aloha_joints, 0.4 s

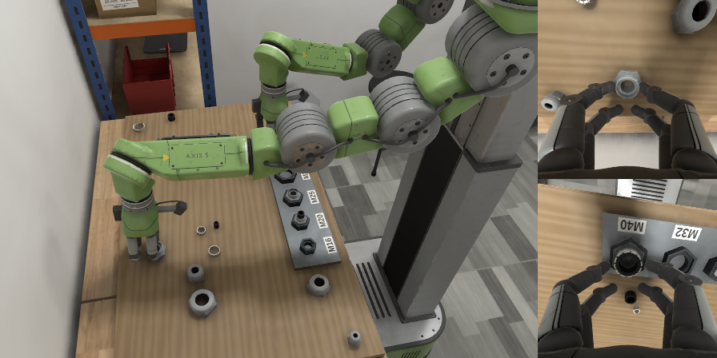R joints -17 -48 80 79 123 144 41, 367 -111 74, 1 0 -100, -15 99 0, 48, tips 18 -31 147, 18 33 147, -18 23 145, -18 -24 145. L joints -4 45 21 26 33 -104 -55, 695 153 44, 9 -1 -100, 4 100 0, 30, tips 18 22 146, 18 -24 147, -18 -13 143, -18 14 143. Torso joints 766. Base. Camera 547 740 832, -14 -68 -72, -98 19 1
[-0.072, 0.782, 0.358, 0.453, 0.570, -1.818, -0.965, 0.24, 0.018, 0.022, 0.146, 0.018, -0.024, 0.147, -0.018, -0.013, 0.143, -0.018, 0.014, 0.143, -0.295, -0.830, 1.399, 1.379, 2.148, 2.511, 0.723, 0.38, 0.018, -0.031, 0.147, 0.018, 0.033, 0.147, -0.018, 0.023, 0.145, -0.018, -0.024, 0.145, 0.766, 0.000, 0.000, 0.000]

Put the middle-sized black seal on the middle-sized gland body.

[-0.075, 0.745, 0.423, 0.486, 0.610, -1.902, -0.923, 0.12, 0.018, 0.012, 0.143, 0.018, -0.008, 0.141, -0.018, -0.011, 0.142, -0.018, 0.011, 0.142, -0.180, -0.726, 1.416, 1.259, 2.157, 2.511, 0.645, 0.28, 0.018, -0.027, 0.147, 0.018, 0.024, 0.147, -0.018, 0.025, 0.147, -0.018, -0.025, 0.146, 0.772, 0.000, 0.000, 0.000]
